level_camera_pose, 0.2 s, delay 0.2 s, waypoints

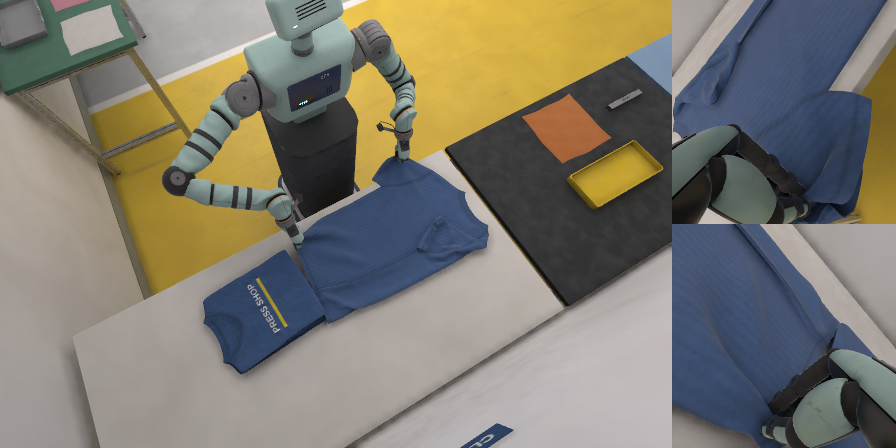R -161 1192 404, -4 100 8, 47 9 -88, 1, tips 12 29 105, 18 43 106, 2 43 106. L 210 1191 733, -7 97 21, -32 -23 92, 0, tips 13 -27 104, 18 -36 103, 4 -36 104. Base. Camera 2051, -2 93 36, 100 3 0
R460798351496600508547509412001t500500500i500500500m500500500 L553798433493597521468477592000t500500500i500500500m500500500 B500500500

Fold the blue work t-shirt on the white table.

R459798353496600508547509412000t505533483i498479489m502488494 L552798435492597523469476592000t503471486i496517490m501508495 B499500500
